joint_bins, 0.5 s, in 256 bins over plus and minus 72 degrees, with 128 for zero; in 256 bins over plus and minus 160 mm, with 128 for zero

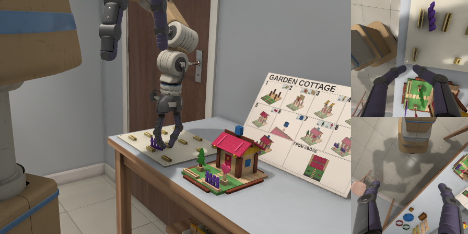R joints 130 -1 -108 93 -69 39 95, 345 -50 386, 0 0 -100, 0 100 0, 126, tips 0 -74 146, 0 74 147. L joints 63 80 -106 116 -54 -20 5, 194 447 64, -4 -2 -100, 42 91 -3, 13, tips 0 15 146, 0 -14 147. Torso joints 626. Base. Camera 536 -445 417, -32 91 -28, 94 34 3

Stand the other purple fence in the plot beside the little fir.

128 128 128 128 128 128 128 255 128 128 128 128 128 128 135 119 118 101 105 144 131 26 128 128 128 128 128 128 128 128 128 128
